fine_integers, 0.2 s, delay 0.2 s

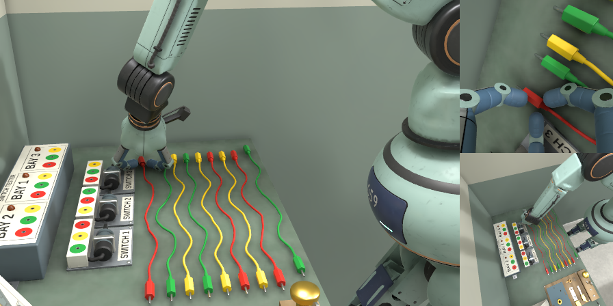R 484 -242 10, 8 -53 -84, 6 85 -53, 22, tips 0 -20 133, 16 8 132, -17 10 133. Base. Camera 455 749 483, -14 -90 -42, -99 15 0
48391,-24211,954,519,29284,-8446,2220,0,-1973,13280,1634,826,13233,-1675,953,13262,0,0,0

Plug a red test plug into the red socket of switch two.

48435,-24213,861,395,29268,-8411,1749,0,-1474,13273,1360,850,13273,-1277,748,13261,-8,4,0
